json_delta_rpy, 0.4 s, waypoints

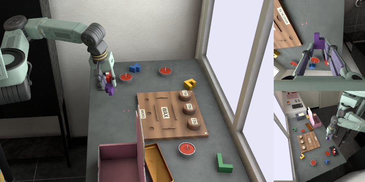R 594 90 862, 21 5 -98, -82 55 -15, 31. Base. Camera 237 -954 1672, 33 72 -61, 91 -42 0

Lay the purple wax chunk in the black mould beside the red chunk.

{"arm": {"position": {"x": 5.0, "y": 46.1, "z": 2.2}, "rotation": {"roll": -4.5, "pitch": -4.6, "yaw": 25.3}, "grip": 0.19}}
